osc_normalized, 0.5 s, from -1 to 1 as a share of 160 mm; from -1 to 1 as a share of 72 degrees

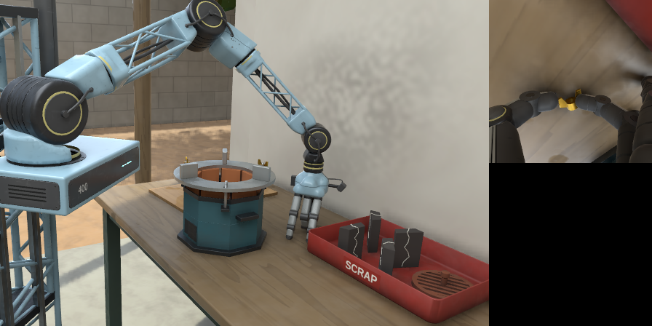R 609 506 11, 0 -1 -100, -16 -99 1, 23, tips 0 -29 158, 30 110 168, 0 17 160, -30 108 169. Base. Camera 679 -915 576, -19 95 -26, 98 21 5

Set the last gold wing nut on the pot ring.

[-0.085, 0.095, 0.029, 0.000, 0.000, 0.000, 0.87, 0.000, 0.012, 0.001, 0.000, -0.034, 0.016, 0.000, -0.015, -0.003, 0.000, -0.029, 0.014, 0.000, 0.000, 0.000]
